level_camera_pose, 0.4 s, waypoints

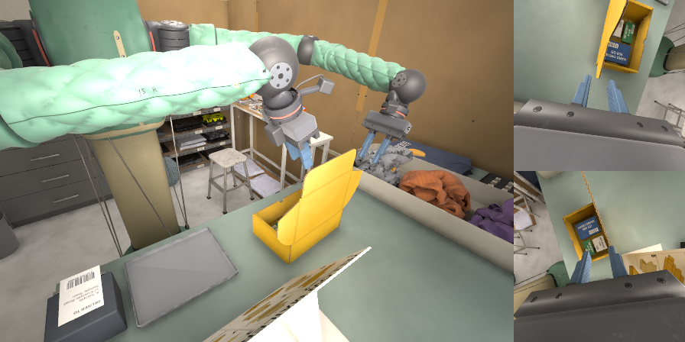R 96 241 457, 36 90 25, 50 5 -87, 32. L 328 320 617, -38 89 -26, -64 -5 77, 30. Base. Camera 560, 0 51 86, 100 0 0
R524560364536590525550505413032 L582580404462589474436495577030 B500500500

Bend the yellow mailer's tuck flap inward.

R529561361533589531563503423032
